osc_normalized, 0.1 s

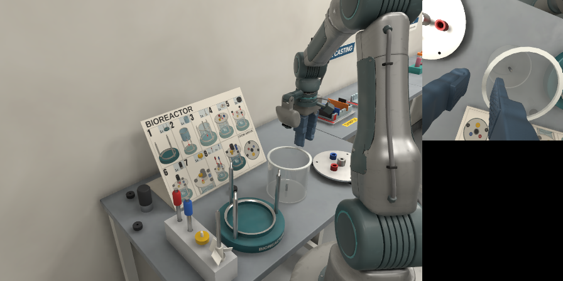R 403 -298 171, 0 1 -100, -1 100 1, 32. Base. Camera -100 491 698, 67 -56 -49, -66 -75 -4

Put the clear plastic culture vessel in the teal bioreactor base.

[0.000, 0.000, 0.000, 0.000, 0.000, 0.000, 0.28, 0.000, 0.000, 0.000]
